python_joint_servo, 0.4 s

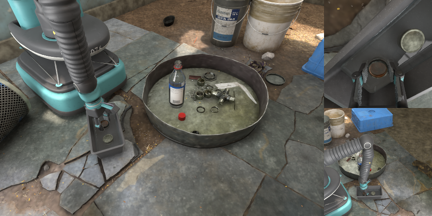R joints 20 63 128 -16 -15 -26, 407 -109 45, 8 3 -100, 38 -93 0, 41. Torso joints 39. Camera 978 -362 725, -47 52 -72, 76 65 -2
arm.servo_j([0.353, 1.104, 2.241, -0.287, -0.269, -0.459])
arm.gripper.move(0.041)
torso.move(0.039)

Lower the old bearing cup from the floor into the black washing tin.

arm.servo_j([0.356, 1.108, 2.239, -0.286, -0.271, -0.462])
arm.gripper.move(0.029)
